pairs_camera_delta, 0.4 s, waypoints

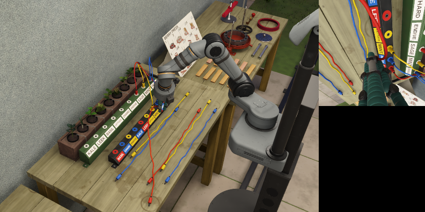R 11 10 1944, -7 53 84, -100 -6 -4, 16. Base. Camera 1417, 3 -75 -66

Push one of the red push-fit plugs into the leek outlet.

position x=-55 y=+7 z=-10 rotation rx=-6.5 ry=-2.1 rz=+25.0 grip=-9 | base forward=+0 left=+0 turn_left=+0.0
